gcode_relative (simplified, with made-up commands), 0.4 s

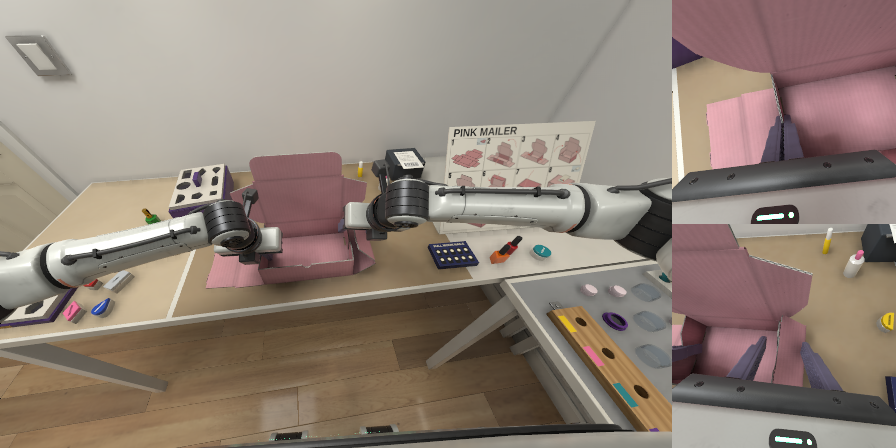R 538 -76 887, 55 19 -81, 6 -98 -19, 64. L 511 164 819, 40 2 -92, 3 -100 -1, 3. Base. Head -3 47. Camera 147 -5 1322, 68 -4 -73, -5 -100 0

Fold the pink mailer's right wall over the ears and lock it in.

T1 G91 G1 X-0.5 Y-17.1 Z29.7 A13.0 B10.4 C4.8 S48.3
T2 G91 G1 X0.0 Y0.0 Z-5.2 A0.0 B0.0 C0.0 S0.1
